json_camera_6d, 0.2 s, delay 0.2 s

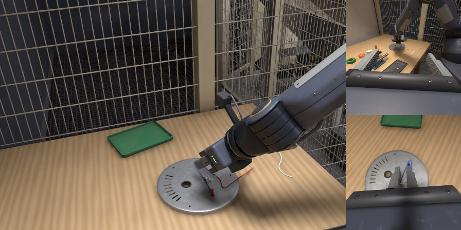R 67 99 750, -46 37 81, 72 -37 58, 13. L 500 78 319, -71 -24 66, 70 -31 65, 110. Camera 505, -6 -87 -48
{"right": {"position": [0.067, 0.099, 0.750], "rotation": [-0.518, -0.850, 0.099, 0.723, -0.373, 0.581], "gripper": 0.013}, "left": {"position": [0.500, 0.078, 0.319], "rotation": [-0.050, -0.923, -0.383, 0.699, -0.306, 0.646], "gripper": 0.110}}

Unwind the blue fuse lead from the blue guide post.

{"right": {"position": [0.064, 0.109, 0.761], "rotation": [-0.505, -0.856, 0.109, 0.737, -0.362, 0.571], "gripper": 0.013}, "left": {"position": [0.500, 0.078, 0.319], "rotation": [-0.049, -0.923, -0.382, 0.700, -0.305, 0.646], "gripper": 0.110}}
